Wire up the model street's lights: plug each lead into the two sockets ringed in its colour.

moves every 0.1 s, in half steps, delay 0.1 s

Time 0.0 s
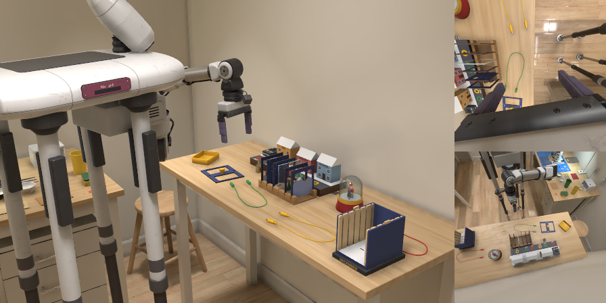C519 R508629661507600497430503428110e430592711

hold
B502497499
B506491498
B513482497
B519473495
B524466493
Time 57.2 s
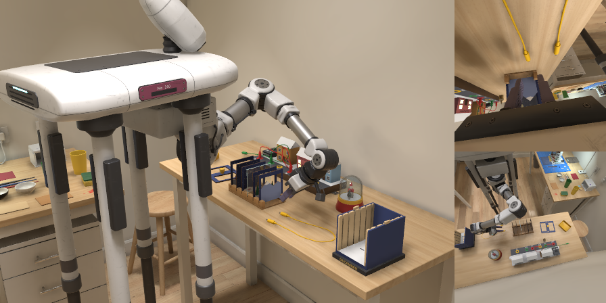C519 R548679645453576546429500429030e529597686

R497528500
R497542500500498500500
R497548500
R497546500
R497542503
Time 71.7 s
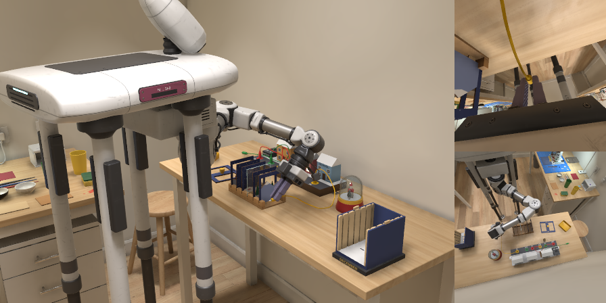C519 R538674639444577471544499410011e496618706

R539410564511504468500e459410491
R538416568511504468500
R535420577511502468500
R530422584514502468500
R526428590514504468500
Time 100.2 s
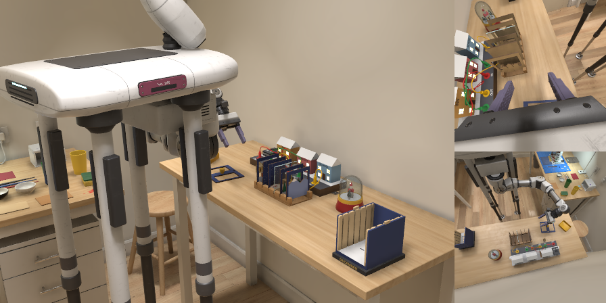C519 R506656725538571441416500445074e425626692

hold
hold
hold
hold
hold
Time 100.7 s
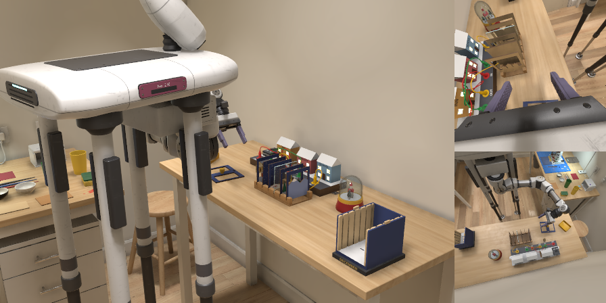C519 R506656725538571441416500445080e425626692

hold
hold
hold
hold
hold
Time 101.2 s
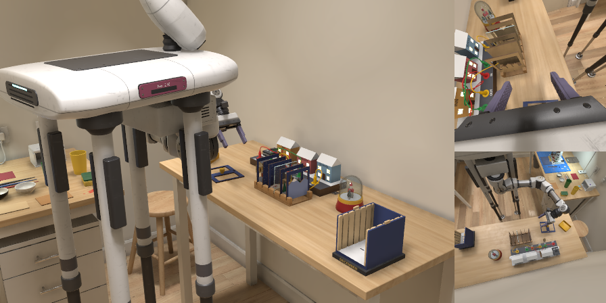C519 R506656725538571441416500445080e425626692

done
